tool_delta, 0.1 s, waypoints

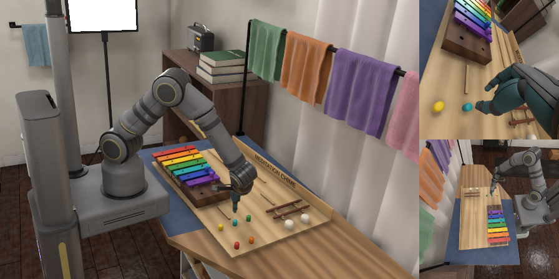R 116 755 1052, 0 100 1, 9 -1 100, 13, tips 12 21 105, 13 58 105, 5 36 62. Base. Camera 838, 2 44 90, 100 -4 0

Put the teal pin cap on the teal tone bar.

R495491522500500503501t500500500i500500500m501499499 B501500500
